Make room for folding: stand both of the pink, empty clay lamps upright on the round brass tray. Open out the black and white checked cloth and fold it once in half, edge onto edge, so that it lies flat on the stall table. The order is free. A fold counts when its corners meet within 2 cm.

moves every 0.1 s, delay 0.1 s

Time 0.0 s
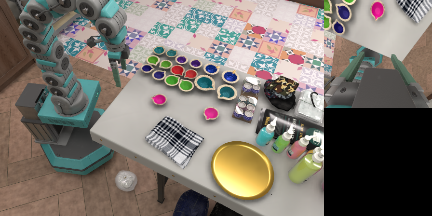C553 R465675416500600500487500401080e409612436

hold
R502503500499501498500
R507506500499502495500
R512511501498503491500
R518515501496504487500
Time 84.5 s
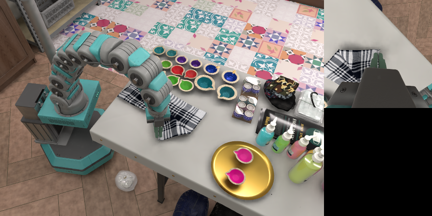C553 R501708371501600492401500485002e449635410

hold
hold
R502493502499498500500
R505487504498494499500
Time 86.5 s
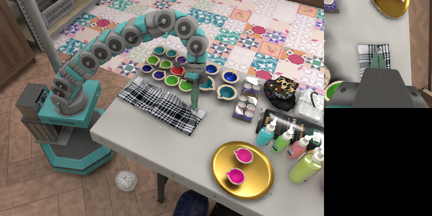C553 R536698396500585447441457432002e478646446

R512517507491499505500e521525517
R506511504494501503500e515516513
R502505503497500502500e509509508
R500501500e504504502
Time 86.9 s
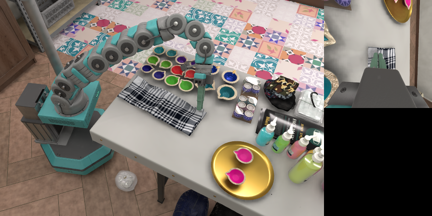C553 R542705400495577436447444437002e486656454

R500499500499500500500e502503502
hold
R499500500500500500500
hold
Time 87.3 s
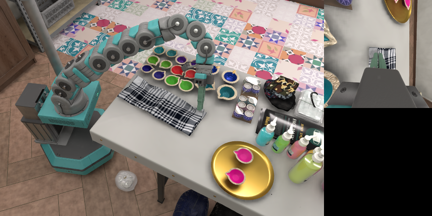C553 R542706400494576435447442438002e487657455

R499499499
hold
R500501499
R501505500499500500500
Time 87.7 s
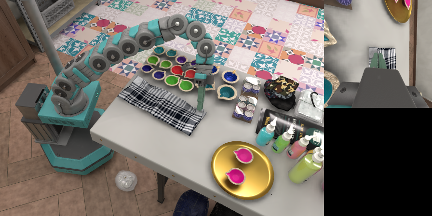C553 R542706400494576435447442437002e486657455

R502508501498500500500
R502508501498500500500
R501507501
R500504500499500500500
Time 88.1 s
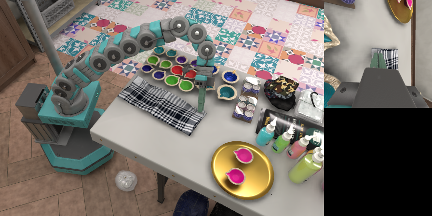C553 R543709401494574433447441439002e487658456

hold
hold
R498499499501500500512
R498498499
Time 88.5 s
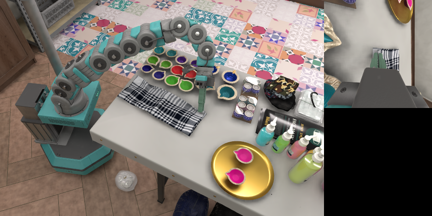C553 R543710401494574432447440439002e488659456

hold
hold
hold
R500500500
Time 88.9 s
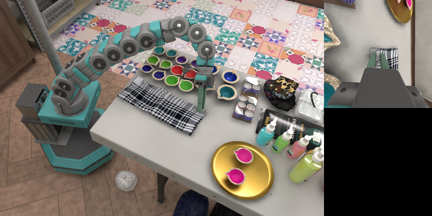C553 R543709401494574433447441439013e487658456

R500496502
R499490505
R498480509500500500500e503496510
R497473512501500500540e503494513
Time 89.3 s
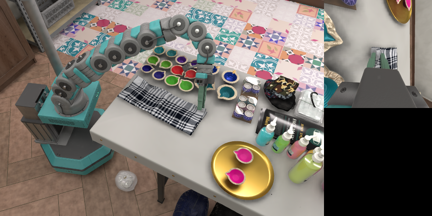C553 R543706402494574433448441439014e488659457

R494476512505500498540
R490482508510499496540
R487484507513498494540
R485486507515498494537
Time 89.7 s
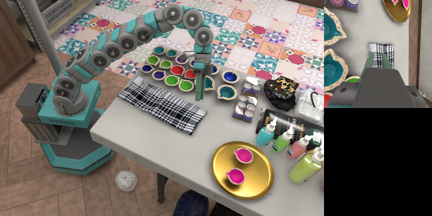C553 R540697407498581441446450432027e484651459

R483487506516498494500
R484487506516498493500
R484485506516499493500
R484486508517498493500
